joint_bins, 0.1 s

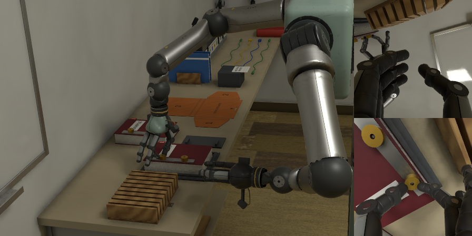R joints 83 10 -107 71 -67 -1 92, 577 -28 74, 3 5 -100, 51 86 6, 13, tips 0 -17 143, 23 80 144, 0 14 145, -23 79 145. L joints -23 52 -65 122 66 8 -92, 357 200 138, 98 -18 -7, 19 91 37, 15, tips 0 18 144, 23 -15 146, 0 -15 146, -23 -15 146. Torso joints 797. Base. Camera -31 1720 956, 27 -89 -38, -96 -27 -6

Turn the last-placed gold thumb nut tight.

129 129 127 129 130 129 122 0 128 118 133 128 128 128 128 144 136 128 128 128 128 128 128 128 128 128 128 30 128 128 128 128 128 128 128 128 128 128 128 128 128 128 128 128
